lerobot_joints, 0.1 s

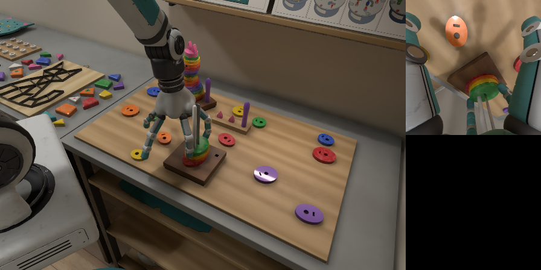R joints -19 14 131 -17 36 96, 441 87 72, 6 -16 -98, 44 -88 17, 148, tips 0 -118 127, 110 -36 131, 37 49 147, -45 49 148, -110 -36 131. Torso joints 677. Base. Camera 157 -409 570, 44 62 -65, 83 -56 3
{"j1.pos": -19.1, "j2.pos": 13.6, "j3.pos": 131.2, "j4.pos": -17.0, "j5.pos": 36.1, "j6.pos": 96.4, "grip.pos": 94, "thumb_x.pos": 0.0, "thumb_y.pos": -118.4, "thumb_z.pos": 126.8, "index_x.pos": 109.5, "index_y.pos": -35.6, "index_z.pos": 130.7, "middle_x.pos": 37.4, "middle_y.pos": 49.2, "middle_z.pos": 147.1, "ring_x.pos": -44.6, "ring_y.pos": 48.7, "ring_z.pos": 147.7, "little_x.pos": -109.5, "little_y.pos": -35.6, "little_z.pos": 130.7, "t1.pos": 676.9, "forward.pos": 0.0, "left.pos": 0.0, "turn_left.pos": 0.0}

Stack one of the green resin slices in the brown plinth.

{"j1.pos": -19.1, "j2.pos": 13.6, "j3.pos": 131.2, "j4.pos": -17.0, "j5.pos": 36.1, "j6.pos": 96.3, "grip.pos": 84, "thumb_x.pos": 0.0, "thumb_y.pos": -118.4, "thumb_z.pos": 126.5, "index_x.pos": 111.2, "index_y.pos": -36.2, "index_z.pos": 129.1, "middle_x.pos": 32.3, "middle_y.pos": 52.5, "middle_z.pos": 146.4, "ring_x.pos": -39.4, "ring_y.pos": 50.7, "ring_z.pos": 147.8, "little_x.pos": -111.2, "little_y.pos": -36.2, "little_z.pos": 129.1, "t1.pos": 676.9, "forward.pos": 0.0, "left.pos": 0.0, "turn_left.pos": 0.0}
